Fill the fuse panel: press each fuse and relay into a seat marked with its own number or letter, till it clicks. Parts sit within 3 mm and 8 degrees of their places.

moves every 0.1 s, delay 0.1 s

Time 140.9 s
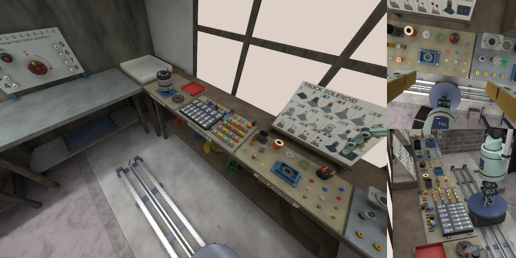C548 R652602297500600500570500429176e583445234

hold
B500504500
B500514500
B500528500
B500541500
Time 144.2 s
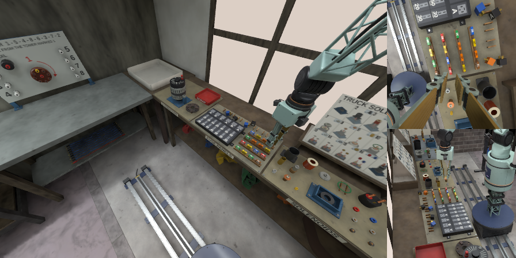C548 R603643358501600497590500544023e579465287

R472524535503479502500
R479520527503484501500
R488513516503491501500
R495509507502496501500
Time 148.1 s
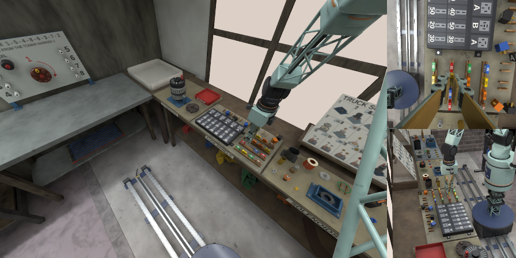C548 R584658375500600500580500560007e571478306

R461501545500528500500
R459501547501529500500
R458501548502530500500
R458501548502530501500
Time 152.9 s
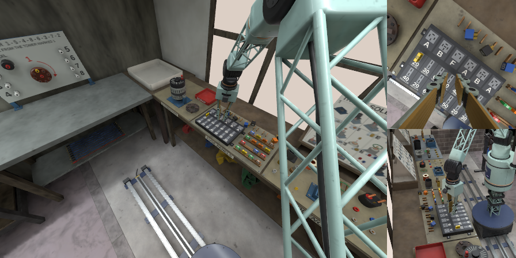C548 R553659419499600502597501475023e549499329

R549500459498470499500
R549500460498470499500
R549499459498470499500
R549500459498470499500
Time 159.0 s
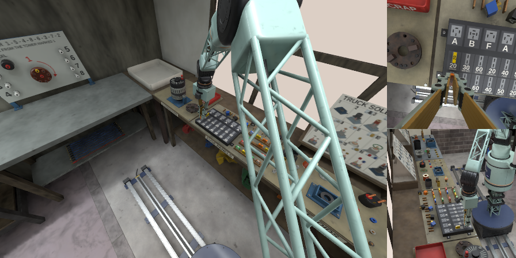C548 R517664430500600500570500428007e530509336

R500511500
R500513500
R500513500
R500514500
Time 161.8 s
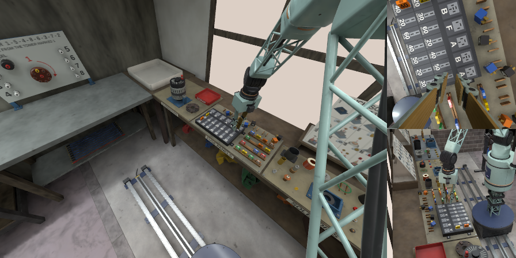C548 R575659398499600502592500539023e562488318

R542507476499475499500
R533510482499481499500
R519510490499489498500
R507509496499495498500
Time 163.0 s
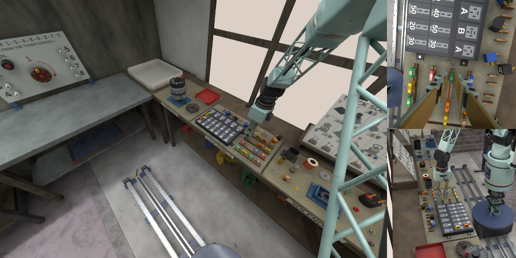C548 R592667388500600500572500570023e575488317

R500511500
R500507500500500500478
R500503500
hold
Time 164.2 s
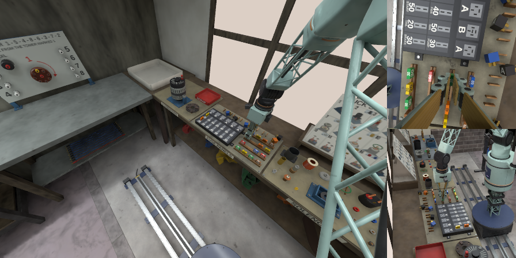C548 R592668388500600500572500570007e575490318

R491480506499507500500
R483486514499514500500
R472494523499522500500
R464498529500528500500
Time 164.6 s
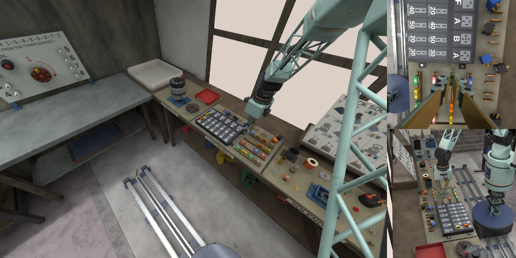C548 R586660392500600500581500558007e572486315

R459501533501531500500
R458501534501533500500
R457500535501534501500
R457500534502534501500
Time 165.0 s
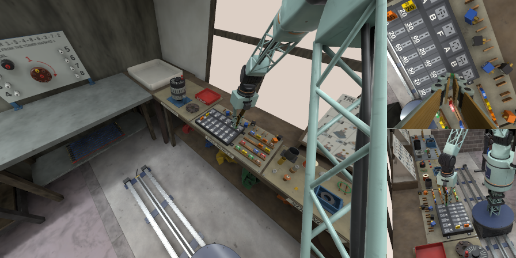C548 R569660406501600498599499514007e561492322

R457500534502534501500
R457500534502534501500
R458501535502534501500
R458501533501533501500
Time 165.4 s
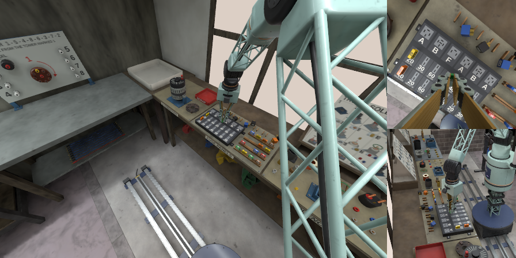C548 R550660420501600498593499464007e550499329

R463501529502529501500
R471503524502523501500
R482504515502515501500
R492507507502507501500
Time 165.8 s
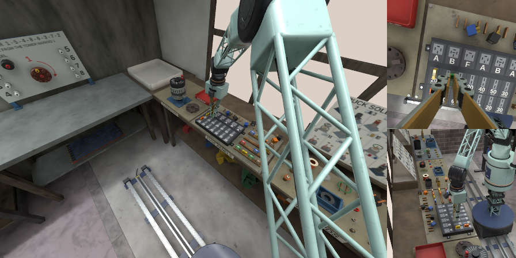C548 R536661432501600499572498431007e541508336

R498505502
R501501500501500501500
R501500500
hold
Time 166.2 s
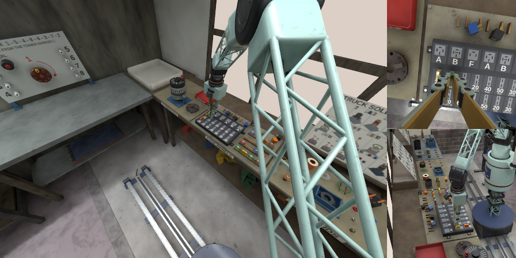C548 R535662433500600500570500428007e540509337

hold
R500500500
R499502499
R499504499
R500507500
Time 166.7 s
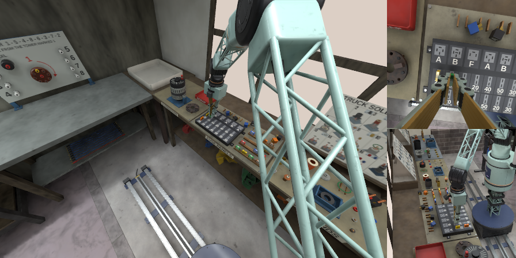C548 R535663433500600500570500428007e540510337

R500509500
R500512500
R500512499
R500513500
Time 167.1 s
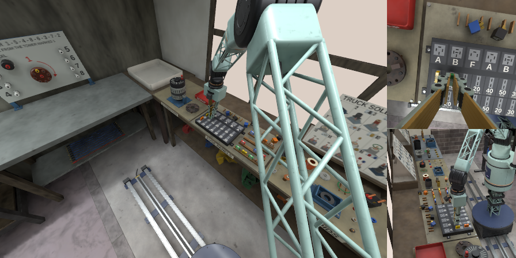C548 R535666433500600500570500428007e540511338

R500511499
hold
hold
R500504499
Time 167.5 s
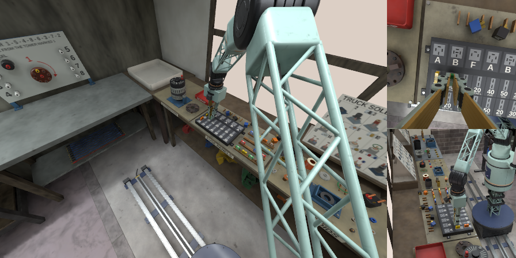C548 R535667433500600500570500428007e540512339

R500501499500500500515
R500500499
hold
hold
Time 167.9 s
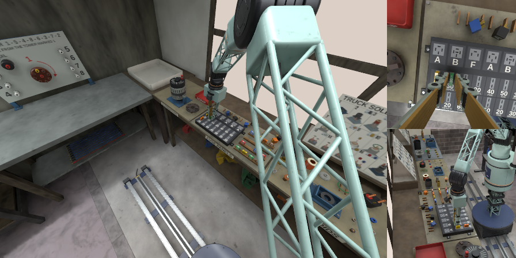C548 R535667433500600500570500428023e540512338

R500499500
R500495500
R500489500
R502484497500498500500
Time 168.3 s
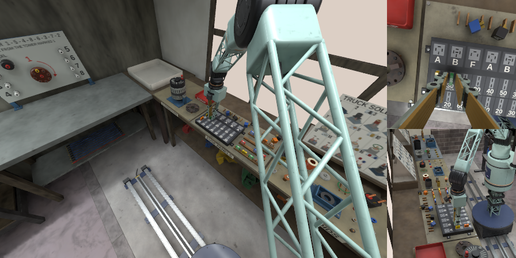C548 R535666433500600500570500428023e540511338

R505483491500495500500
R512487479499488500500
R519493467499480500500
R526497457500473500500
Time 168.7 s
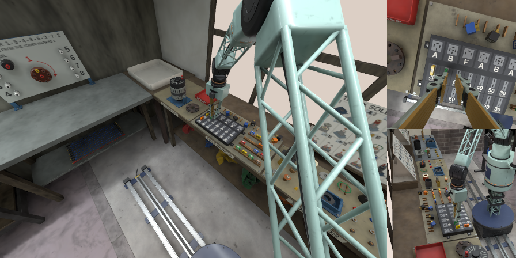C548 R538660426500600500578500438023e541505333

R530498450499470500500
R532499448499468500500
R532500447498467499500
R533499446498467499500
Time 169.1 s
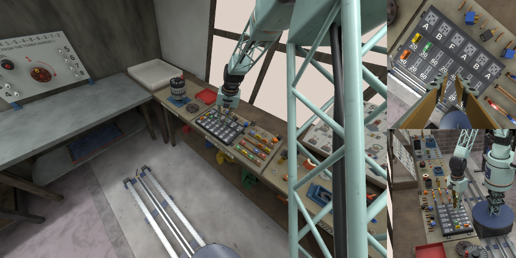C548 R551659405499600502598501479022e549491323

R533500447498467499500
R533501447498468499500
R532500447497468499500
R531500448497468499500
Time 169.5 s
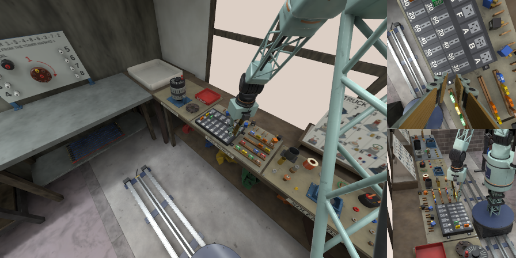C548 R565659382499600502596500528023e557481312

R530502451498470499500
R525506458498475499500
R519510469498481499500
R511511483497489499500
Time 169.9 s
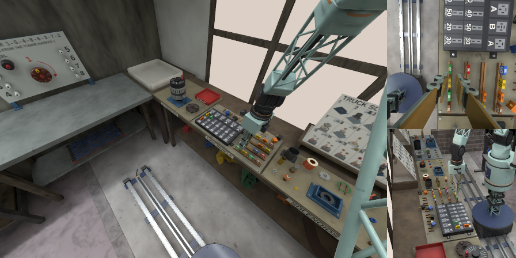C548 R577661362499600502575499566023e567474303

R505509493497495499500
R501506499
R500502500499500499500
hold
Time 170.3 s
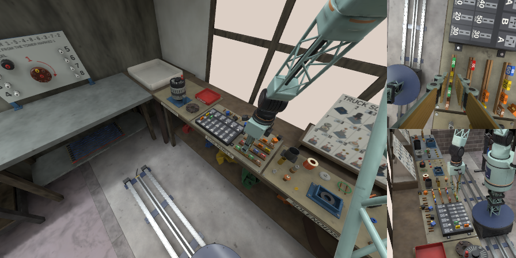C548 R579664360500600500572500570022e568475304

hold
R500505500
R499510500
R499513500
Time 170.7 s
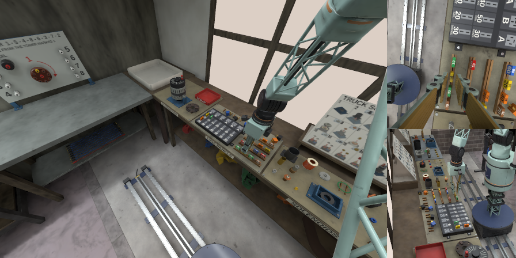C548 R579666360500600500572500570023e568477306

R500513500
R501511500
R500507500500500500478
R500503500
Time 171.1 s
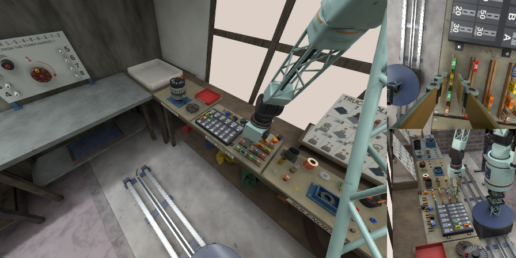C548 R579670359500600500572500570023e568479309

hold
hold
hold
hold
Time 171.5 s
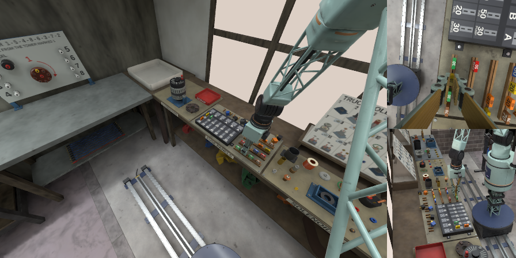C548 R579671360500600500572500570008e569480309

R500499500
R500494500
R500488500
R500481500
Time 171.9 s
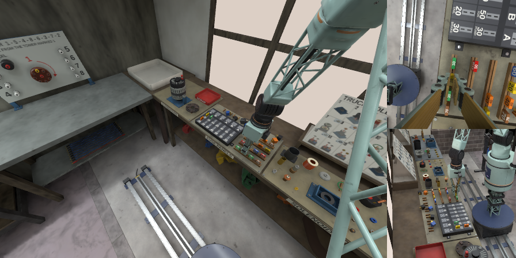C548 R579669360500600500572500570007e568479308

R499477500500501500500
R498476502500502500500
R495480506499504500500
R486488516499511500500
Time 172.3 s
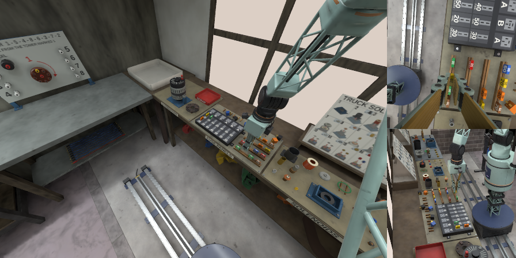C548 R578659360500600501573499568007e567473302

R477496527499519500500
R469499537500525500500
R464501543501530500500
R460500546501532500500
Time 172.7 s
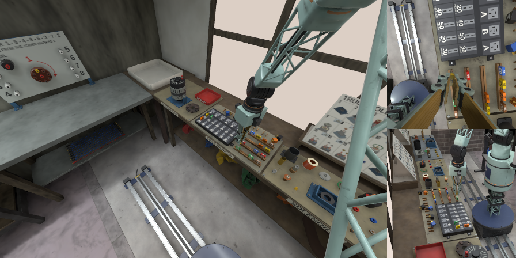C548 R567657373501600499590500543007e560475305

R459501546502533501500
R459500547502533501500
R459501547503533501500
R459501547503533501500
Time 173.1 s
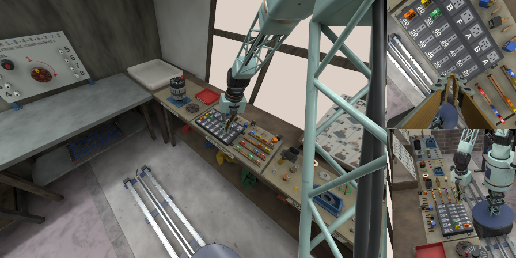C548 R550657393501600498600498494007e549483315

R459501546502533501500
R461501545502532501500
R463503544503531501500
R469507537503526501500
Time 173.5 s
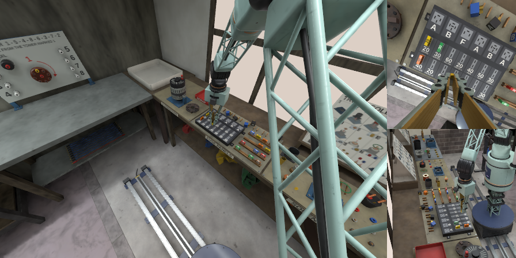C548 R533657412501600497585497448007e539493324

R476510528503520502500
R486511517502512502500
R495509507
R500505501502501501500
